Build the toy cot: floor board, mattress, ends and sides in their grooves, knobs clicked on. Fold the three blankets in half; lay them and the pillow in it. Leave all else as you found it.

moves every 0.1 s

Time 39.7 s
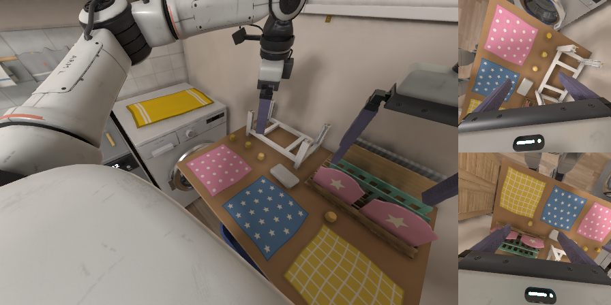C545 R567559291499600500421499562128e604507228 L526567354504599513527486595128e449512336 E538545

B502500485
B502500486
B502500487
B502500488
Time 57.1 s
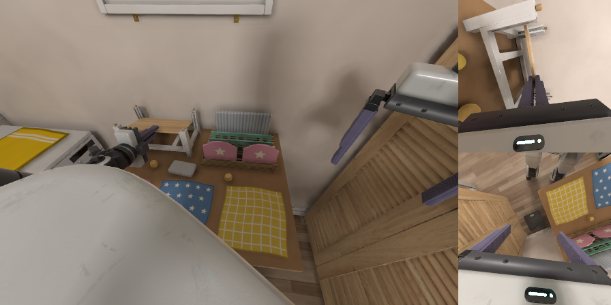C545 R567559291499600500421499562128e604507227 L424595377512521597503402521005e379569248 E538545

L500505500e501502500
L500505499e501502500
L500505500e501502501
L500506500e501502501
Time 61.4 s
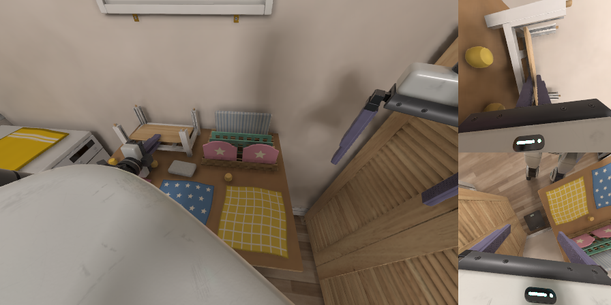C545 R567559291499600500421499562128e604507227 L424606375512516598502401516011e380570248 E538545

L499499491e497492495
L499499491e497491495
L499499491e497491496
L499499491e497491496
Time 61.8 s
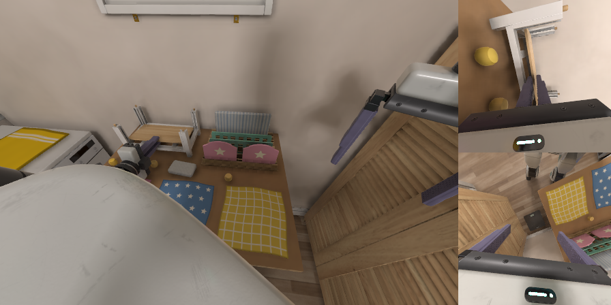C545 R567559291499600500421499562128e604507227 L423605371512516598502401516011e379567246 E538545

L499499491e497491496
L498499492e497491495
L499499494e497492497
L500499497e498495500
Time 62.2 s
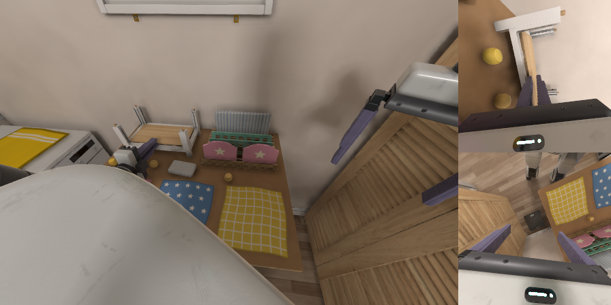C545 R567559291499600500421499562128e604507227 L423605368512516598502401516011e378563245 E538545

L500500499e499498499
Le500500499
hold
hold
L500495501499500500500
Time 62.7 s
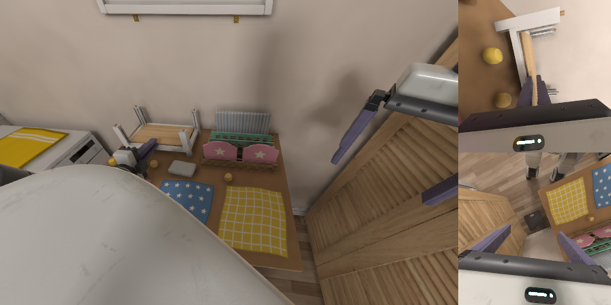C545 R567559291499600500421499562128e604507227 L423605368512516598502401516011e377562245 E538545

L500490501498500500505e492482509
L500484502496500500500e488468518
L500479504495500501511e486456523
L501474506493500501500e489446529
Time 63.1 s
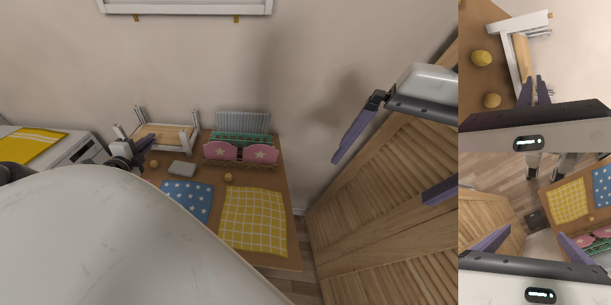C545 R567559291499600500421500562128e604507227 L422598369512521597503402521021e373549251 E538545

Re500500500 L502472507491499501506e494443527
L503471509489499501500e499443523
L504471510487500501505
L505473510487500502500
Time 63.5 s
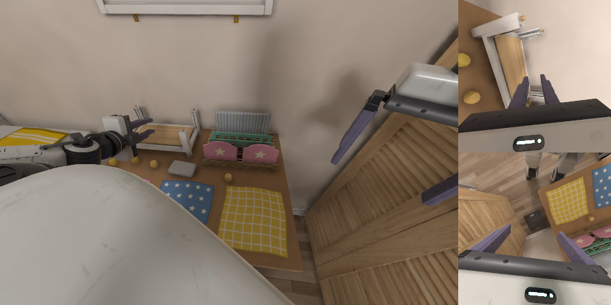C545 R567559291499600500421500562128e604507227 L423585372511538592504407538032e372523262 E538545

L507475510487500502505
L508479509487500501500
L510482508487499501503
L517484506488499501500
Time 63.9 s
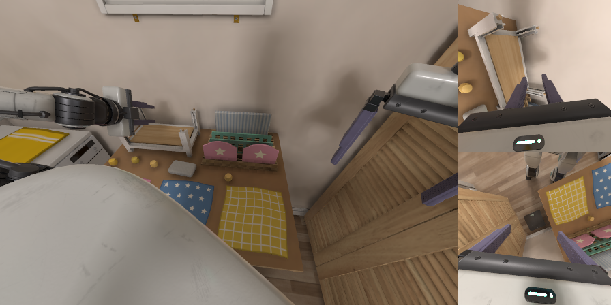C545 R567559291499600500421500562128e604507227 L427576376509556582506417556040e382498271 E538545

L526486504488500501504e537455521
L532488502488500501500e537463520
L537490501488501501503e535471520
L539492501488501501500e527482522
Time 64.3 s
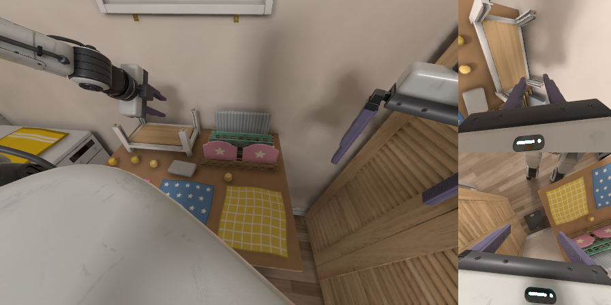C545 R567559291499600500421500562128e604507227 L438571377508569572508428569047e398480280 E538545

L541494501488500501503e515496526
L540497501488500500500e503510531
L537500501489500500500e499519535
L535501502490500500500e501522538
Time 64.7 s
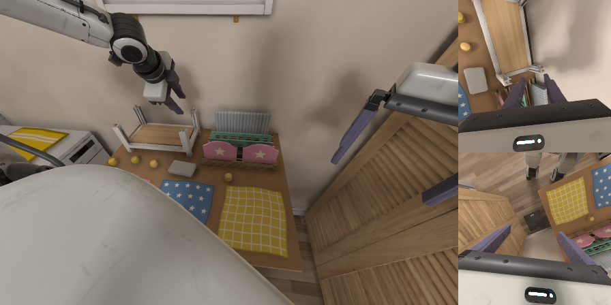C545 R567559291499600500421500562128e604507227 L455569378506581558509442581050e402483294 E538545

L535502504492500500503e511515535
L535502505493500500500
L535502505492501501500
L536502506492501501500
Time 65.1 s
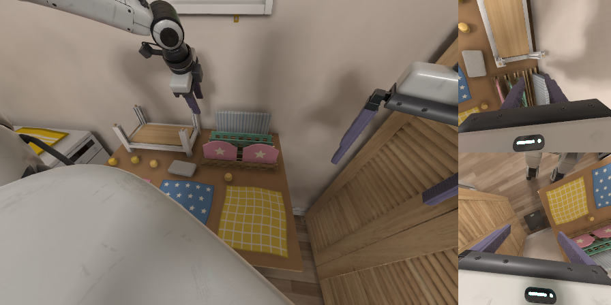C545 R567559291499600500421500562128e604507227 L473570380505589545510455589053e412486308 E538545

L535504507493500500503e529506527
L535504507493500500500e526511527
L534504507492500500500e527514525
L533505508492501500500e528517524
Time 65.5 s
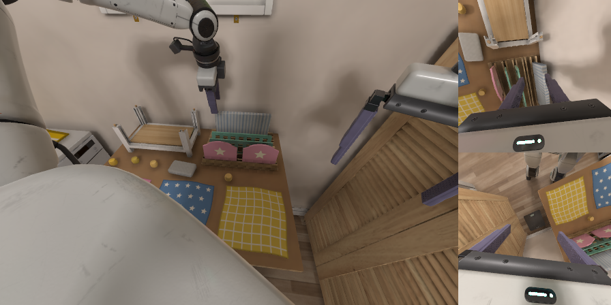C545 R567559291499600500421500562128e604507227 L488572383503594534510466593056e425490319 E538545

L532505509493501500500e528519523
L530506509493500500500e529520522
L529507510493500500503e532518518
L528512511493500500500
